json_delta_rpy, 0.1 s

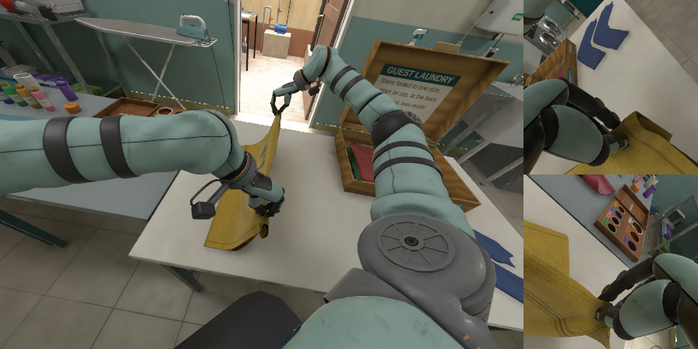R 596 -460 985, -1 0 -100, 77 64 0, 0, tips 13 39 102, 19 49 105, 1 44 103. L 289 -183 984, 0 -1 -100, 49 87 -1, 0, tips 15 -36 103, 18 -48 106, 2 -43 103. Base. Head -34 40. Camera 160 -50 1312, 50 -43 -75, -56 -83 10

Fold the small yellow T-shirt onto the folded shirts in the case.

{"left": {"position": {"x": 0.0, "y": -0.3, "z": 0.4}}}
